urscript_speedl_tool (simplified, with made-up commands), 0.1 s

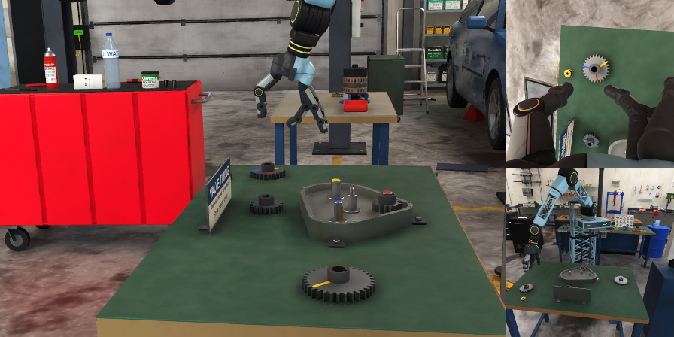R 60 271 1707, -30 93 21, 95 31 -4, 55, tips 0 -42 176, 30 124 157, 0 37 178, -30 124 157. Camera 446, -1 24 97, 100 3 0

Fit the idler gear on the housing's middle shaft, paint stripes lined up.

speedl(in_tool([0.063, -0.011, 0.045, -0.26, -0.17, 0.01]), a=5)
rq_move(162)
set_thumb([0.000, 0.000, 0.000])
set_index([0.000, 0.000, 0.000])
set_middle([0.000, 0.000, 0.000])
set_ring([0.000, 0.000, 0.000])
